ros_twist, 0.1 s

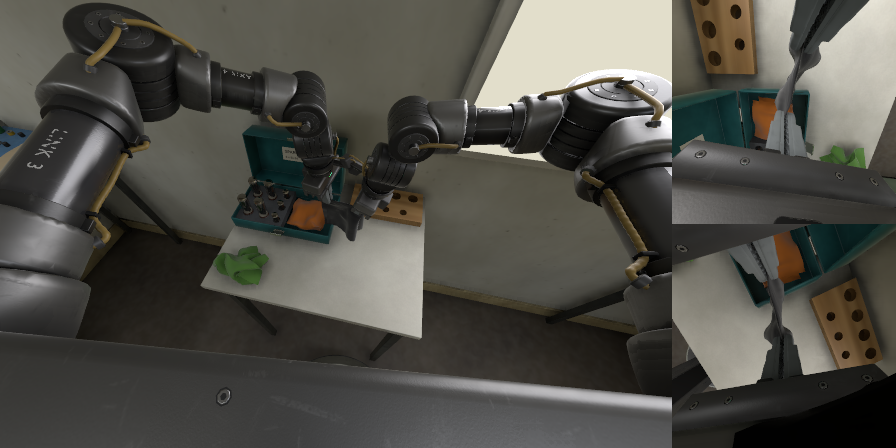R 531 -21 184, 24 22 -95, 93 -35 15, 3. L 563 68 183, 12 -9 -99, -93 35 -14, 3. Base. Head 5 55. Camera 122 6 692, 57 5 -82, 9 -100 0

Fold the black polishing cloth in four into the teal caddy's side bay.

right_twist: {linear: {x: 0.089, y: 0.097, z: 0.010}, angular: {x: 0.04, y: -0.23, z: 0.26}}
right_gripper: {position: 0.000}
left_twist: {linear: {x: 0.070, y: 0.106, z: 0.009}, angular: {x: 0.00, y: -0.21, z: 0.21}}
left_gripper: {position: 0.000}
cmd_vel: {linear: {x: 0.000, y: 0.000}, angular: {z: 0.00}}
head: {pan: 0.00, tilt: 0.00}
